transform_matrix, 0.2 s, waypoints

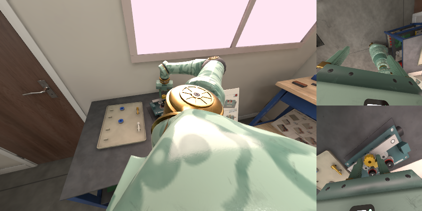R 197 -695 113, 1 0 -100, -98 -21 -1, 40. L 466 334 424, 1 0 -100, 0 -100 0, 110. Base. Head -74 42. Camera 69 -81 590, 20 -71 -67, -96 -27 0
right matrix: 0.213 -0.977 0.006 0.197 -0.977 -0.213 0.001 -0.695 0.000 -0.006 -1.000 0.113; gripper: 0.040
left matrix: 1.000 0.001 0.005 0.466 0.001 -1.000 0.001 0.334 0.005 -0.001 -1.000 0.424; gripper: 0.110
base: 0.000 0.000 0.000
head: -1.300 0.739

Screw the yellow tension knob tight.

right matrix: 0.159 -0.987 0.006 0.197 -0.987 -0.159 0.001 -0.695 0.000 -0.006 -1.000 0.114; gripper: 0.000
left matrix: 1.000 0.001 0.000 0.467 0.001 -1.000 0.000 0.335 0.000 0.000 -1.000 0.424
base: 0.000 0.000 -0.001
